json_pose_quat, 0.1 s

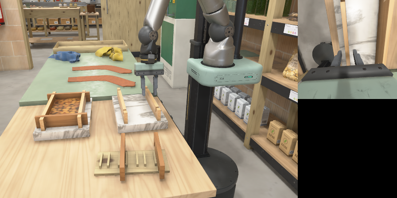R 236 -387 74, 15 0 -99, 0 -100 0, 36. Camera 1165 -585 443, -90 19 -39, 20 98 1
{"arm": {"position": [0.236, -0.387, 0.074], "rotation": [0.002, 0.997, 0.000, 0.077], "gripper": 0.036}}

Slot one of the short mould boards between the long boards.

{"arm": {"position": [0.254, -0.389, 0.094], "rotation": [0.002, 0.997, -0.002, 0.077]}}
